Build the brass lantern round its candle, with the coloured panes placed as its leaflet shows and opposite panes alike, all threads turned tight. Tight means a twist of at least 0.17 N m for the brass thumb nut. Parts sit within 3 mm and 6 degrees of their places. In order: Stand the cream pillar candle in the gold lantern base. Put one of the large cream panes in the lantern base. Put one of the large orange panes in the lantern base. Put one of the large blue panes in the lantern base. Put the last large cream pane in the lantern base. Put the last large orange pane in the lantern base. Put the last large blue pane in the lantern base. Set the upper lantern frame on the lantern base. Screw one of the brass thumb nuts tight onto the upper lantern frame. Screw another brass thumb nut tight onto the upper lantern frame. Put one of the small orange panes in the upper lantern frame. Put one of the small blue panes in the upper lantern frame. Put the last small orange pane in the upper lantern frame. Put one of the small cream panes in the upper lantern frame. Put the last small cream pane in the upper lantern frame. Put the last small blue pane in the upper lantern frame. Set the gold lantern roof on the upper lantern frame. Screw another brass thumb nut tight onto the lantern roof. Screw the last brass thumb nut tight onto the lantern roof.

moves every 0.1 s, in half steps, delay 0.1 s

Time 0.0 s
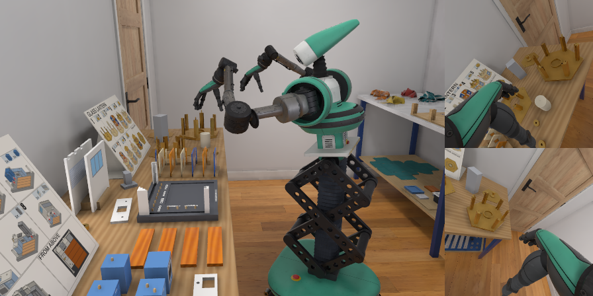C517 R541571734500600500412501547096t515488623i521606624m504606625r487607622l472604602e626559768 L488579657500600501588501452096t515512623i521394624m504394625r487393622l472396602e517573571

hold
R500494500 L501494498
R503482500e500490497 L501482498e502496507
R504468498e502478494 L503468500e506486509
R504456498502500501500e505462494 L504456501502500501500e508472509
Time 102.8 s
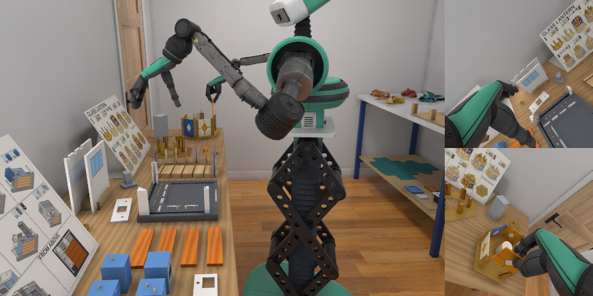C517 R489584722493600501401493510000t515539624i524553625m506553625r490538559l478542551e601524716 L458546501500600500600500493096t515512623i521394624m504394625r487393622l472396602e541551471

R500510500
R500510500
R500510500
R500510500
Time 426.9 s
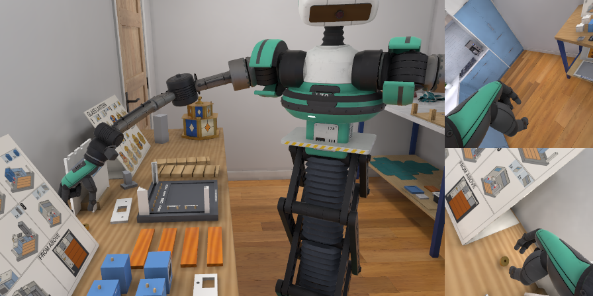C517 R405617473501600500414501449036t515521624i524572626m506572625r491540566l479539559e470545555 L645547399500600500533500594019t515477624i515430625m507456574r490460566l479461559e706530481

hold
hold
hold
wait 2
R502504497500490500500
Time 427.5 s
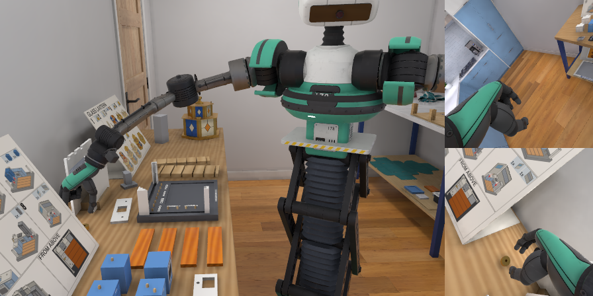C517 R405618473500600500414500449036t515521624i524572626m506572625r491540566l479539559e471545555 L645547399500600500533500594019t515477624i515430625m507456574r490460566l479461559e706530481

R504508495500478500500
R506510495499472502500
R506512495499472502500
R504520495500476500500
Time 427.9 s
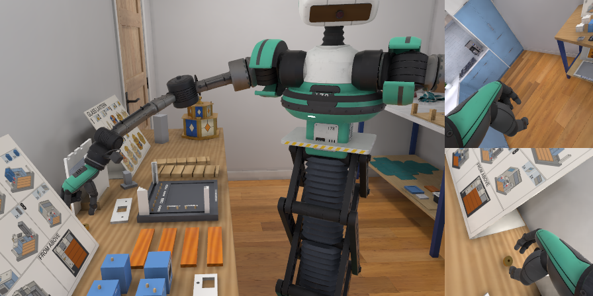C517 R406620472500600499423500436036t515521624i524572626m506572625r491540566l479539559e471546555 L645547399500600500533500594019t515477624i515430625m507456574r490460566l479461559e706530481

R504526495500484500500
R503532500500492500500
R500530500
R500520500
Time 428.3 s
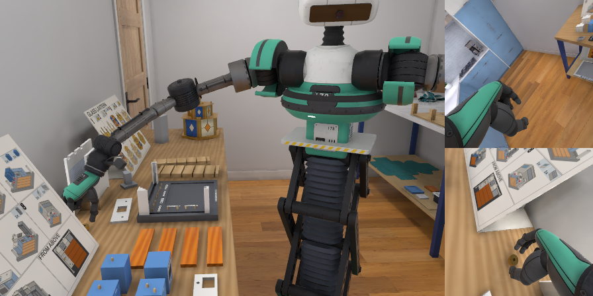C517 R407626471500600500430500428036t515521624i524572626m506572625r491540566l479539559e472549553 L645547399500600500533500594019t515477624i515430625m507456574r490460566l479461559e706530481

R500506500
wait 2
Rt500502500i500497500m500497500
Rt500505500i500494500m500495500
Rm500495500
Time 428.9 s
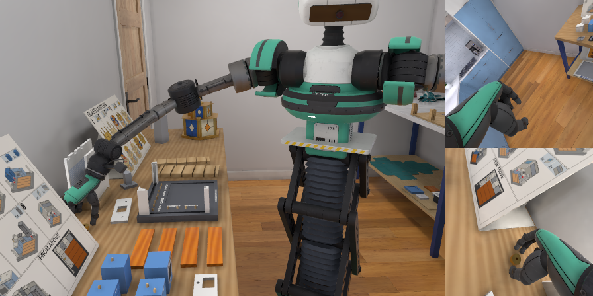C517 R407627471500600500430500429035t515522624i524572626m506572625r491540566l479539559e472550552 L645547399500600499533500594019t515477624i515430625m507456574r490460566l479461559e706530481

Rt500504500i500494500m500495500
Rt500504500i500494500m500495500
Ri500494500m500495500
Rt500504500i500494500m500495500
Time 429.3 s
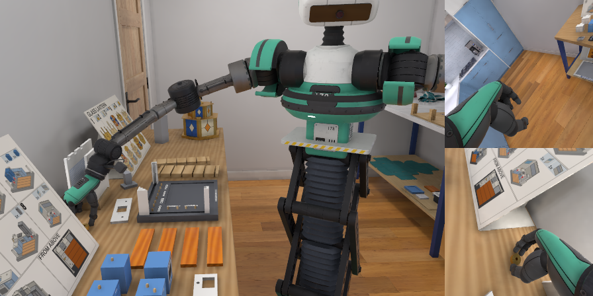C517 R407627471500600500430500429023t515527624i524564626m506565625r491540566l479539559e472550552 L645547399500600500533500594019t515477624i515430625m507456574r490460566l479461559e706530481

Rt500499500i500499500m500495500
Rt500501500i500497499m500499500
Rt501506499i499496499m500499499
Rt501511497i499494498m500498498r499500497l500500498
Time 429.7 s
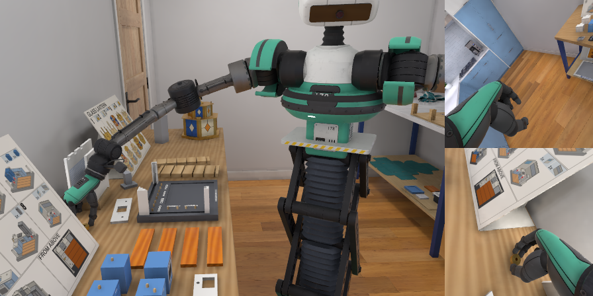C517 R407627471500600499430500429020t515526625i524561626m506561626r491540566l479539559e472550552 L645547399500600500533500594019t515477624i515430625m507456574r490460566l479461559e706530481

Rt501510498i499495499
Rm500496499r500500497l501500497
Ri499494498r500500497
Rl501501497
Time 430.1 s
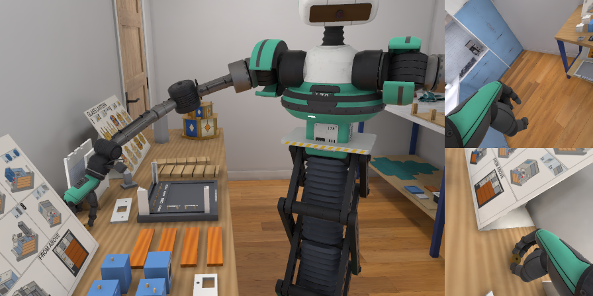C517 R407627471500600500430500429017t515529624i524561626m506561625r490540563l479539557e472550552 L645547399500600500533500594019t515477624i515430625m507456574r490460566l479461559e706530481

Rt500509498m500496498r500500497
hold
R500496500t501510497r500501497l500500498
R500484500t501511497l500500498
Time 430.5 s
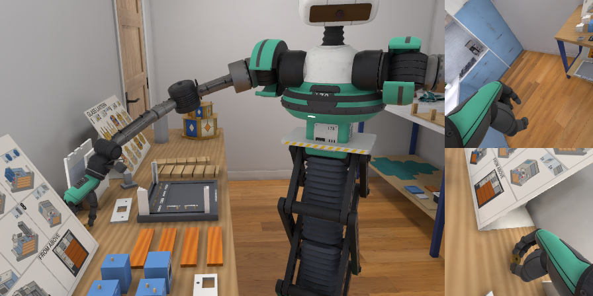C517 R407627471500600500430500429017t515528624i524560625m506561625r490540560l479540554e472550552 L645547399500600500533500594019t515477624i515430625m507456574r490460566l479461559e706530481

R500466500r500501498l500500498
R504444498500502500500m500495498r500501498l500501498e488468519
R512428494500506500500
R526414485500512500500t501511497i498493498r499501499
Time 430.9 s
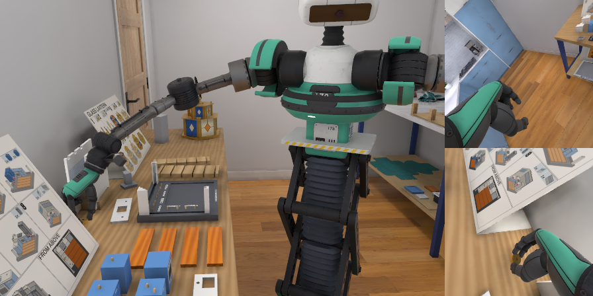C517 R407621471500600500430500429017t515529624i524560626m506561625r490541557l479540552e471547555 L645547399500600500533500594019t515477624i515430625m507456574r490460566l479461559e706530481

R541404476501518498500t501512497r499502499l500501499
R547400470501522498500
R548400469500524500500
R546400469500524500500
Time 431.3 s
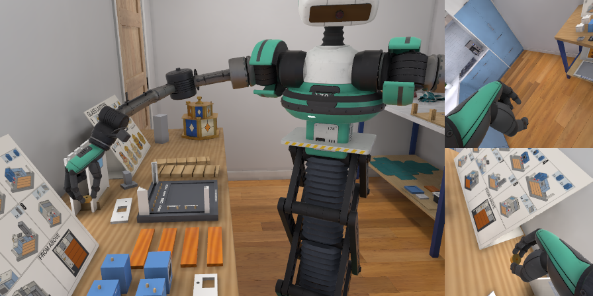C517 R415601466500600500421500438017t515529624i524560626m506561625r490543556l478542551e469539559 L645547400500600499533500594019t515477624i515430625m507456574r490460566l479461559e706530481

R546400469501524498500
R544406471501522498500e502474471
R542418474501520498500e503474470
R530436480501514498500e503480472
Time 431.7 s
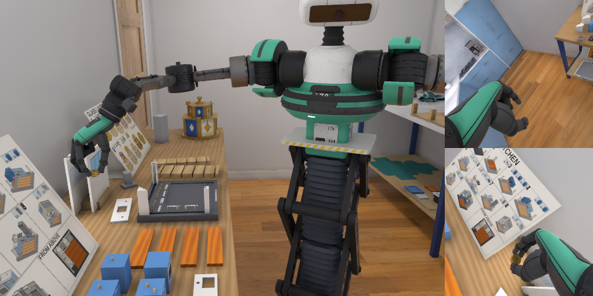C517 R424580460499600499412499453017t515529624i524560626m506561625r490543556l478542551e469534555 L645547399500600500533500594019t515477624i515430625m507456574r490460566l479461559e706530481

R522458484501510498500e502484477
R510478493e501492488
hold
R500498500
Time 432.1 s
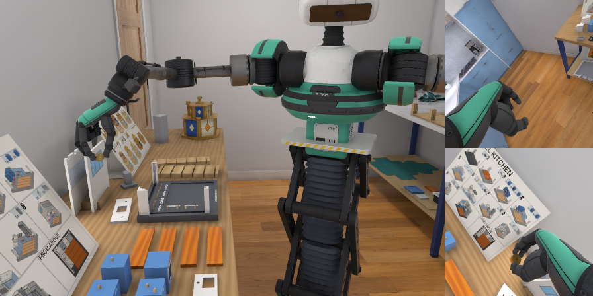C517 R429570456500600500408500461017t515529624i524560626m506561625r490543556l478542551e469531550 L645547399500600500533500594019t515477624i515430625m507456574r490460566l479461559e706530481

hold
hold
B499499496
B498498489
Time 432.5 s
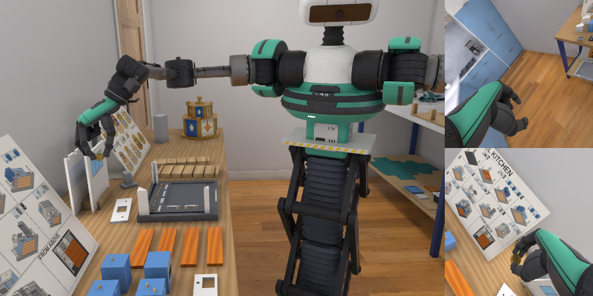C517 R429570456500600500408500460017t515529624i524560626m506561625r490543556l478542551e469531550 L645547399500600499533500594019t515477624i515430625m507456574r490460566l479461559e706530481

B496496481
B494494473
B492493465
B490492458
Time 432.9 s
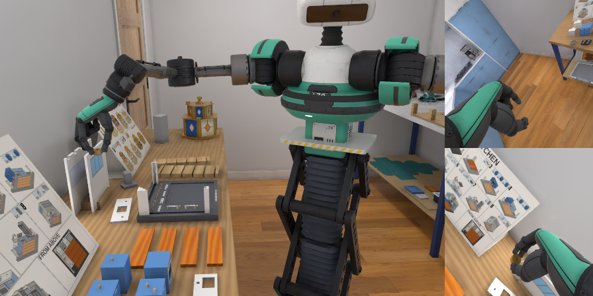C517 R423570470500600500406500467017t515529624i524560626m506561625r490543556l478542551e469531559 L635547399500600500540500592019t515477624i515430625m507456574r490460566l479461559e702530477

B489490452
B487489445
B486488439
B484487433
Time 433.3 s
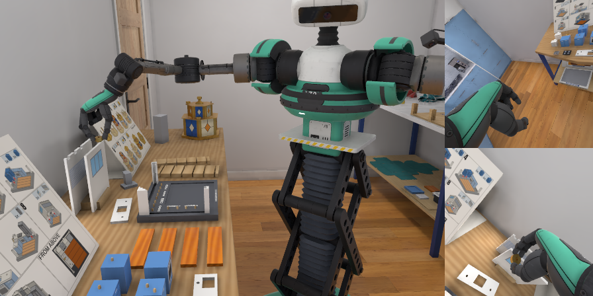C517 R413570503500600500402500481017t515529624i524560626m506561625r490543556l478542551e472531583 L611547401500600500553500585019t515477624i515430625m507456574r490460566l479461559e691530468

B483485429
B482485425
B482485422
B481484419
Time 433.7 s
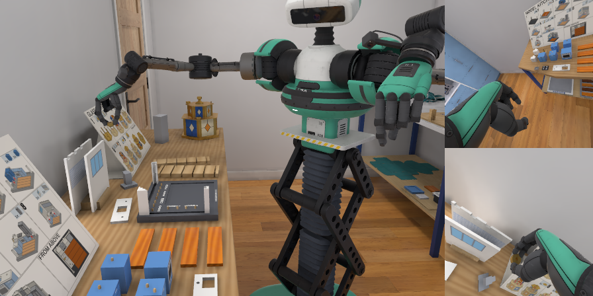C517 R408570553500600500400500503017t515529624i524560626m506561625r490543556l478542551e482531617 L579547410500600500570500571019t515477624i515430625m507456574r490460566l479461559e672530458

B481484417
B480484416
B480484417
B480483418
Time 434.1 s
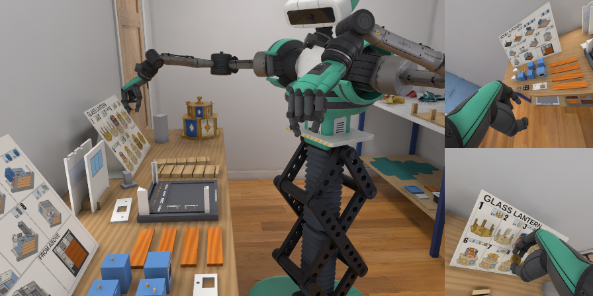C517 R415570609500600500404500528017t515529624i524560626m506561625r490543556l478542551e503531652 L545547428500600500586500552019t515477624i515430625m507456574r490460566l479461559e648530452

B481484418
B481484420
B482485424
B483486428
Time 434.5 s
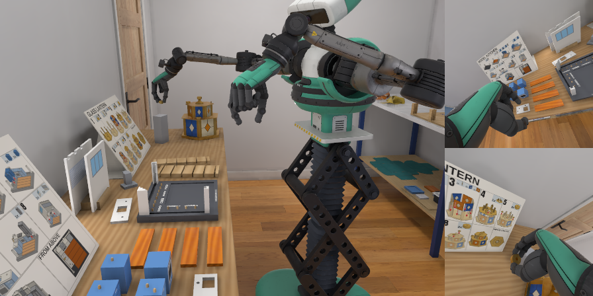C517 R435570661500600500414500550017t515529624i524560626m506561625r490543556l478542551e531531682 L518547454500600500596500529019t515477624i515430625m507456574r490460566l479461559e623530452

B484487432
B486487438
B487489444
B488490449
